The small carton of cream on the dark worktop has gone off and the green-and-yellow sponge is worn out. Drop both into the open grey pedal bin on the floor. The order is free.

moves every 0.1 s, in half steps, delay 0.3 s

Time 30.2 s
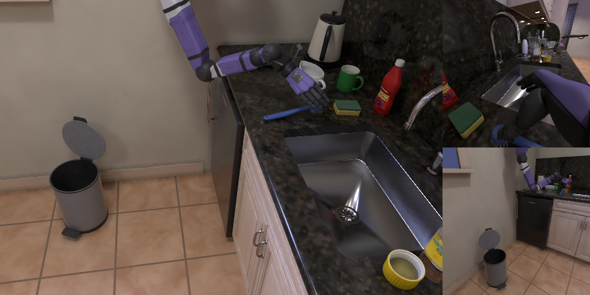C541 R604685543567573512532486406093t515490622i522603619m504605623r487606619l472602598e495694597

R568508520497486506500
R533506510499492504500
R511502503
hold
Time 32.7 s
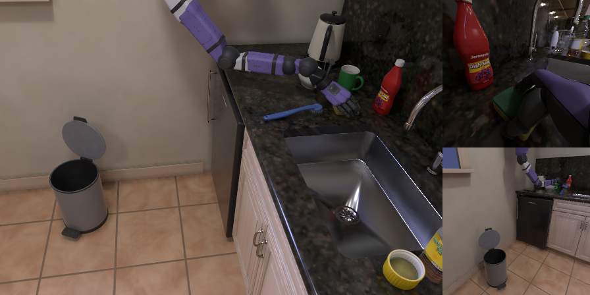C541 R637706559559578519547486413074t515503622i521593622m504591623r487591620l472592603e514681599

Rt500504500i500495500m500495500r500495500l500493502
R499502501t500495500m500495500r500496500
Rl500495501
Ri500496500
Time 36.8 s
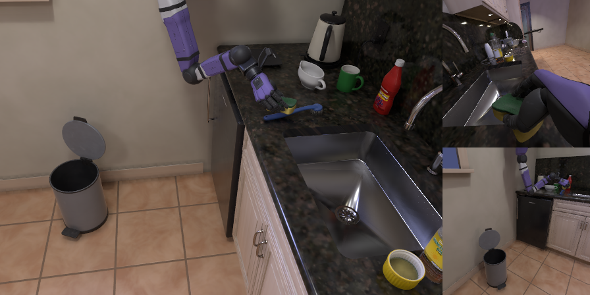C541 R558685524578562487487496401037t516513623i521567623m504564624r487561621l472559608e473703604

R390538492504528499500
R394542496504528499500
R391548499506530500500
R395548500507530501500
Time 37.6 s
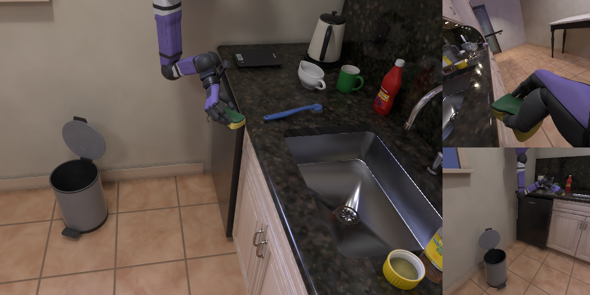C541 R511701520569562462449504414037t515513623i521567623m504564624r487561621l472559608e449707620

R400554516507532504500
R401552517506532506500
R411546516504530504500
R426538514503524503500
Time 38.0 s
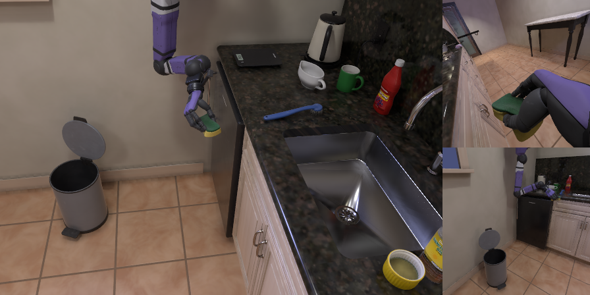C541 R490713522558565450431507428037t515513623i521567623m504564624r487561621l472559608e440705629

R453524510503516503500
R480510503501508501500
R497502500
hold
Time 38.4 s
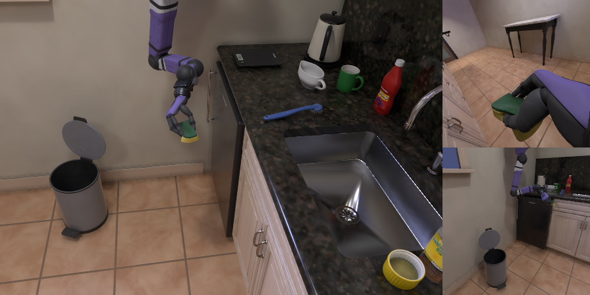C541 R472722525546568442418507443037t515513623i521567623m504564624r487561621l472559608e436704635

hold
R501500499
R501502499
R500510500e501510499
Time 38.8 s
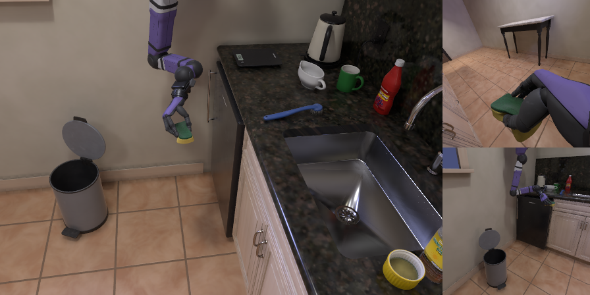C541 R470722525544568442417506444037t515513623i521567623m504564624r487561621l472559608e436704634

R500522500e501522499
R500532500e501536499
R500542500e500542500
R500552500e499544501
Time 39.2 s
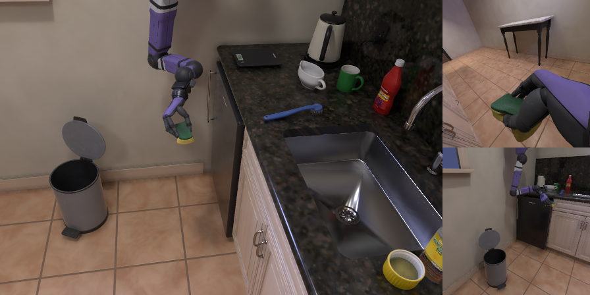C541 R471724525544568442417506444037t515513623i521567623m504564624r487561621l472559608e436706634

R500556500e496542504
R500550500e497542503
R499544501e500544500
R500544500e500546500
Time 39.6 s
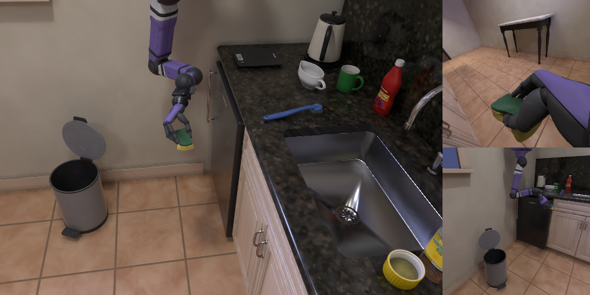C541 R471733525544568442417506444037t515513623i521567623m504564624r487561621l472559608e435715635

R500546500e500544500
R500542500e501544499
R500542500e501544499
R500544500e501544499
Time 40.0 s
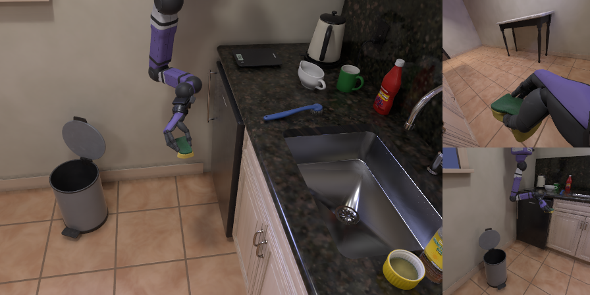C541 R471743525544568442417506444037t515513623i521567623m504564624r487561621l472559608e435724635

R500544500e501544499
R500542500e501544499
R500544500e500544500
R500546500e500544500
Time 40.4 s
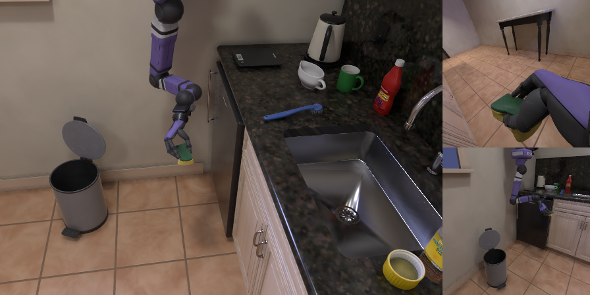C541 R471753525544568442417506444037t515513623i521567623m504564624r487561621l472559608e435734635

R500544500e500544500
R500540500e501544499
R500542500e501544499
R500542500e501544499
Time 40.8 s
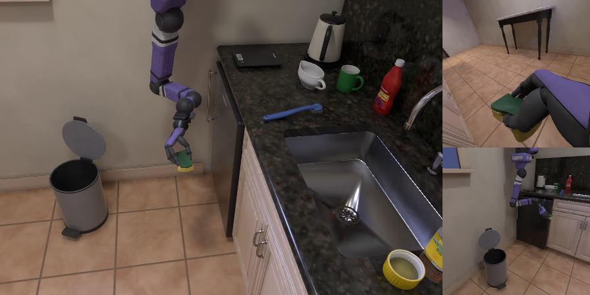C541 R471762525544568442417506444037t515513623i521567623m504564624r487561621l472559608e435743635

R500534500e504544496
R500522500e504536493
hold
hold
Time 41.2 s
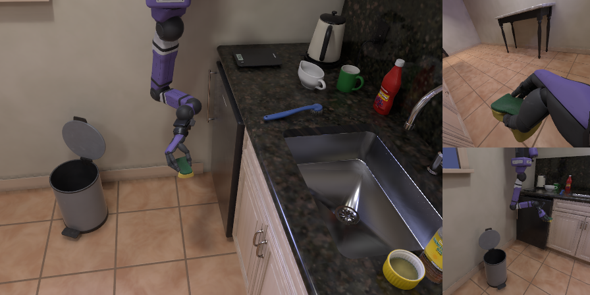C541 R471771525544568442417506444037t515513623i521567623m504564624r487561621l472559608e435752635

hold
hold
hold
R473516501501510501500
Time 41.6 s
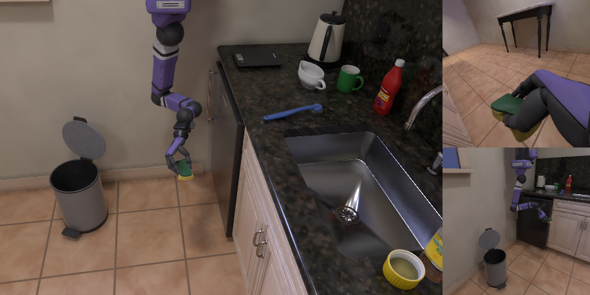C541 R471772525544568442417506444037t515513623i521567623m504564624r487561621l472559608e436754634

R443532506503518503500
R421544511504526504500
R412550514504530507500
R409552514504532507500
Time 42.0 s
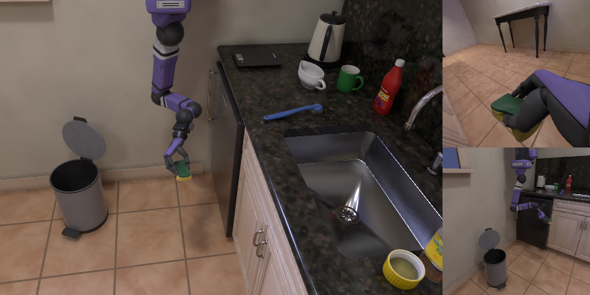C541 R465776525540569440414506450037t515513623i521567623m504564624r487561621l472559608e435754636

R410552517503532506500
R408552521503534506500
R408552524504534507500
R411550524504534507500
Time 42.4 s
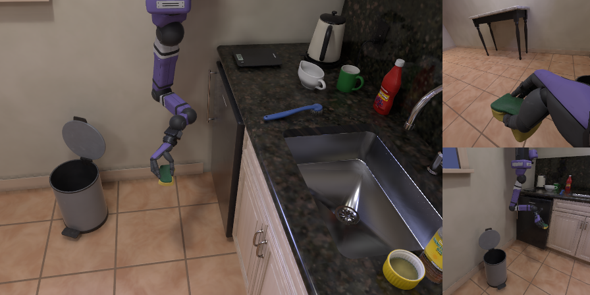C541 R446786528523572435405504470037t515513623i521567623m504564624r487561621l472559608e436753641

R410550526503534506500
R410552528503534506500
R411550530501536507500
R412548531501536507500
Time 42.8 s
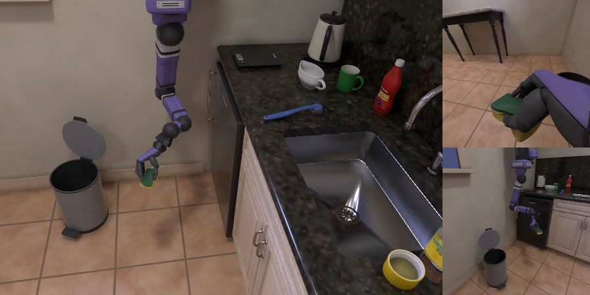C541 R426797533504574433400500494037t515513623i521567623m504564624r487561621l472559608e441753643

R412548531501536507500
R412548534503536508500
R412548534503536506500
R411546535503536506500
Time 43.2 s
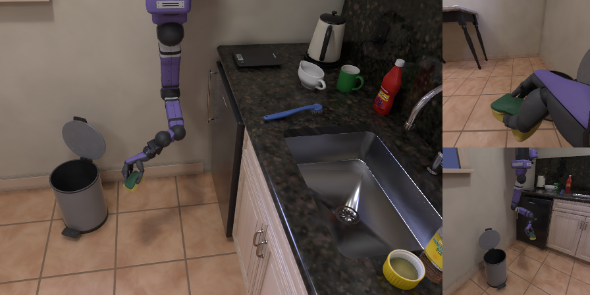C541 R406808540484575436402495519037t515513623i521567623m504564624r487561621l472559608e448754640

R411544538503536506500
R411544538501536504500
R411542538501536504500
R410538540501536504500
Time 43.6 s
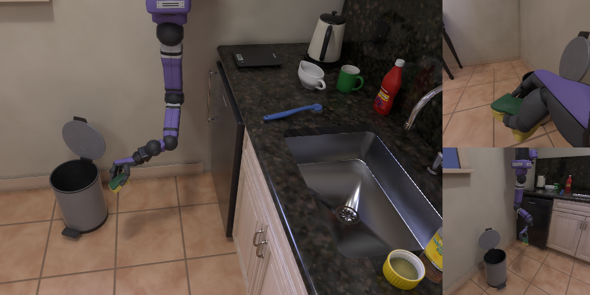C541 R387818548465575444410491543037t515513623i521567623m504564624r487561621l472559608e453756631

R410536542500536503500
R410534545500536500500
R410532548500536500500
R408528550499534499500
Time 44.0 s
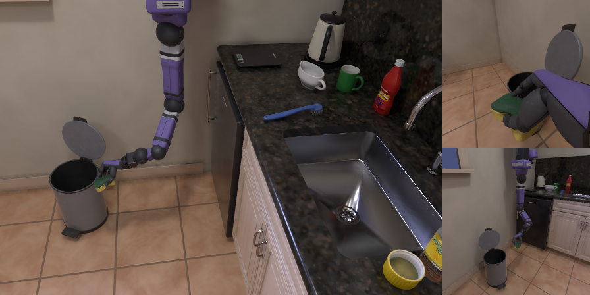C541 R367826557450574455425489565037t515513623i521567623m504564624r487561621l472559608e452757617

R410526551497534497500
R412524557496532496500
R412520559496532496500
R414516564494532494500
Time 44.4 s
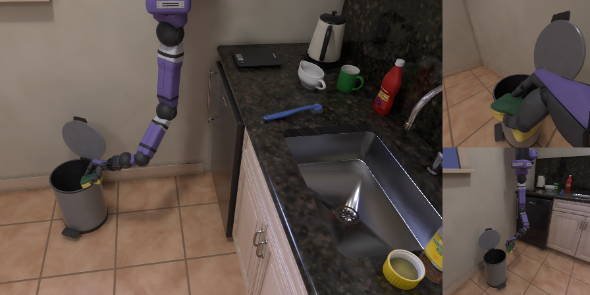C541 R348833568441574467443491581037t515513623i521567623m504564624r487561621l472559608e442756603

R417512564493530493500
R432508557494524492500
R452504545496518493500
R477502525496510496500
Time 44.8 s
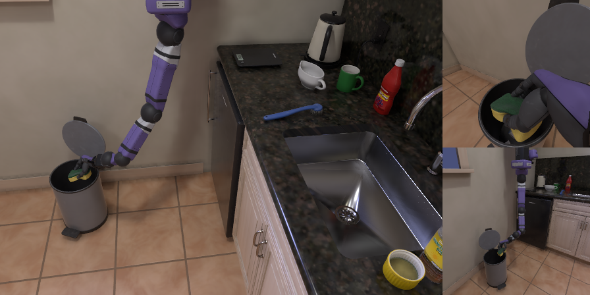C541 R330837581438575477462496592037t515513623i521567623m504564624r487561621l472559608e425750593

R494500508499504499500
hold
hold
hold
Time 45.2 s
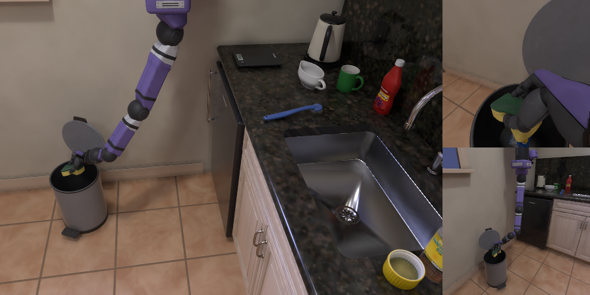C541 R323837588438576480470500595037t515513623i521567623m504564624r487561621l472559608e417746591

hold
hold
Rt499506500i500502500m500499500r501501500l500503500
Rt499494501i500516500m500516502r500517503l498518500
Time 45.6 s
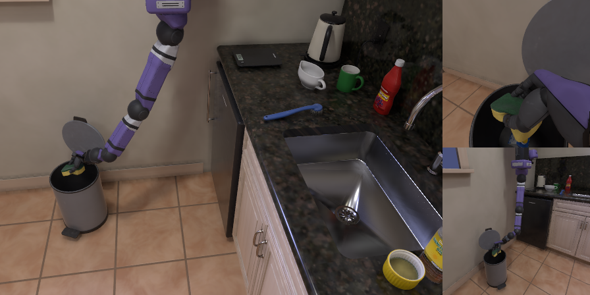C541 R323837588438576481470500595037t515513623i521567623m504564624r487561621l472559608e416746591

Rt500482500i500526498m500533500r501528502l497534495
Rt500483499i500527496m500534497r501533499l499532493
Rt500483497i500524494m500525496r501528496l499523492
Rt500492498i500513496m500511497r500518496l503511495
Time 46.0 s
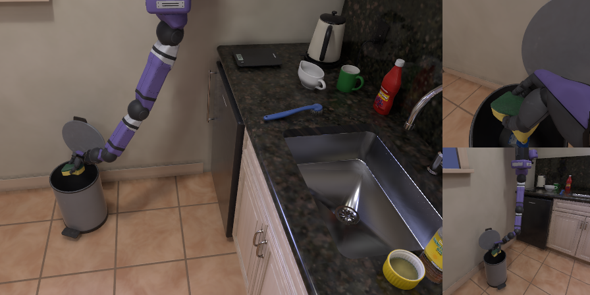C541 R323837588438576481470500595062t515505624i521583624m504582626r487577624l470577607e416746591

Ri500505498m500503499l502506497
hold
R500490500t500500501
R500468500
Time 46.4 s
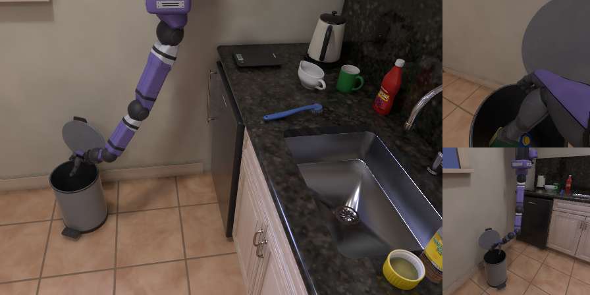C541 R323837588438576481470500595093t515490621i521604619m504605622r488605620l471600599e416746591

R503450500
R506430500
R506416497
R508408494
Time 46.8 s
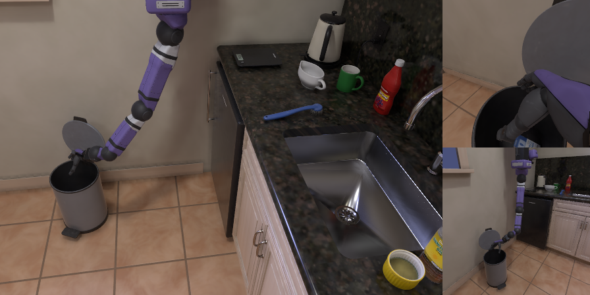C541 R323831588438576481470500595093t515489622i521604618m504605622r487606619l472601599e423750595

R514406494
R518404493
R520408492
R518424490
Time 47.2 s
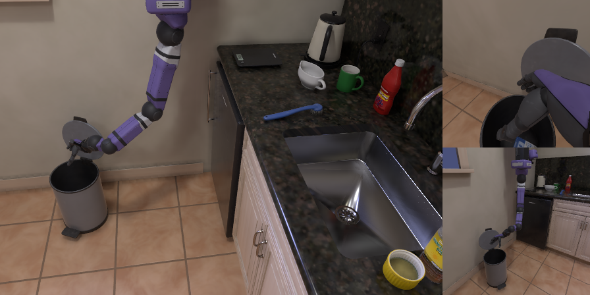C541 R325813587439576480470500595093t515490622i521604618m504605622r487606619l472601599e432753601

R514442492
R510468496
R504488499
hold
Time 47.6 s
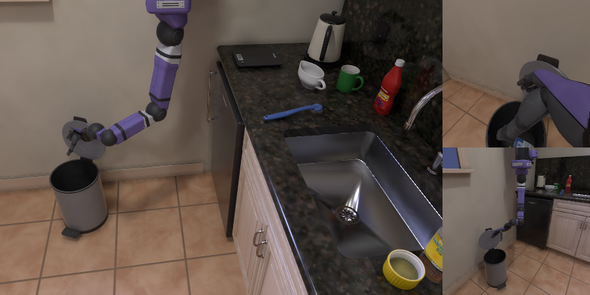C541 R330796585439576480470500595093t515490622i521604618m504605622r487606619l472601599e434754601

hold
hold
hold
hold
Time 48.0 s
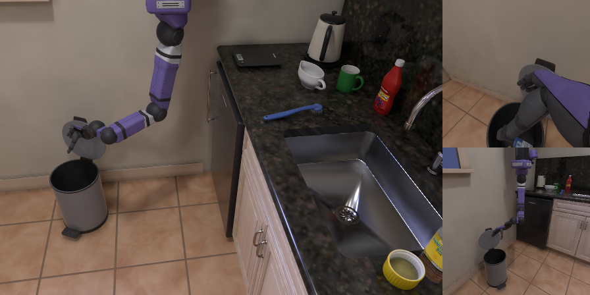C541 R330795585438576480470500595093t515490622i521604618m504605622r487606619l472601599e435754601

hold
hold
hold
hold
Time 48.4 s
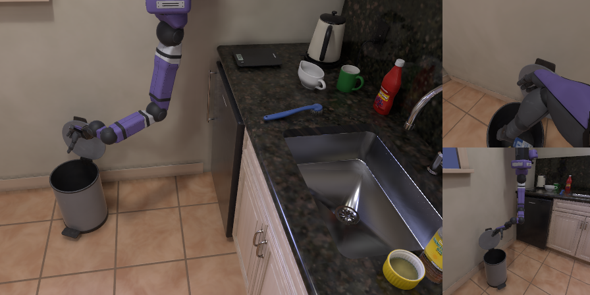C541 R330795585438576480470500595093t515490622i521604618m504605622r487606619l472601599e435754601

hold
hold
hold
hold
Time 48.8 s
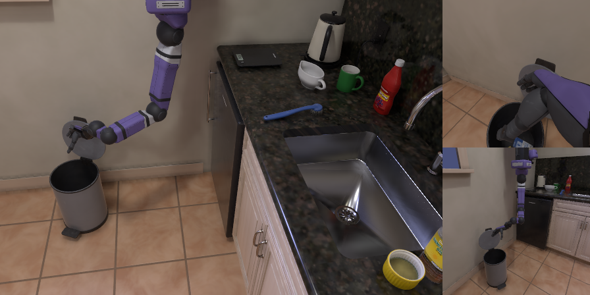C541 R330795585438576480470500595093t515490622i521604618m504605622r487606619l472601599e435754601

done
